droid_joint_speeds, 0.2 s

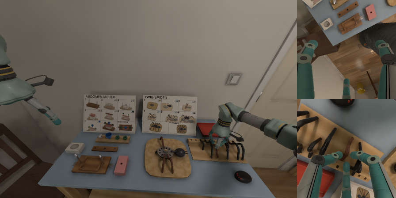R joints 83 54 -93 75 -122 106 81, 516 -417 80, -14 1 -99, 5 100 0, 23, tips 0 -20 147, 17 10 146, -17 10 146. L joints 147 66 -117 106 -116 140 -105, 368 399 396, 0 0 -100, 0 -100 0, 142, tips 0 82 147, 71 -41 147, -71 -41 147. Torso joints 370. Base. Camera 116 1 631, 87 1 -50, 1 -100 0

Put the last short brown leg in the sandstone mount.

[-0.07, -0.01, 0.01, -0.03, 0.00, -0.06, 0.02, 0.84, 0.000, 0.000, 0.000, 0.000, 0.000, 0.000, 0.000, 0.000, 0.000, 0.00, 0.00, 0.00, 0.00, 0.00, 0.00, 0.00, 0.00, 0.000, 0.000, 0.000, 0.000, 0.000, 0.000, 0.000, 0.000, 0.000, 0.000, 0.000, 0.000, 0.00]
